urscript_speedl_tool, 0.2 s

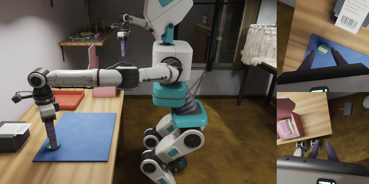R -102 361 1512, 0 100 0, 34 0 94, 30. L -340 503 668, 0 100 0, -50 0 86, 70. Base. Camera 1351, 0 40 91, 100 0 0

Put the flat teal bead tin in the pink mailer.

speedl(in_tool([0.000, 0.000, 0.000, 0.00, 0.00, 0.00]), a=5) # right
rq_move(195) # right
speedl(in_tool([-0.001, 0.003, 0.063, 0.00, 0.00, 0.00]), a=5) # left
rq_move(121) # left
set_base([0.000, 0.000, 0.00])
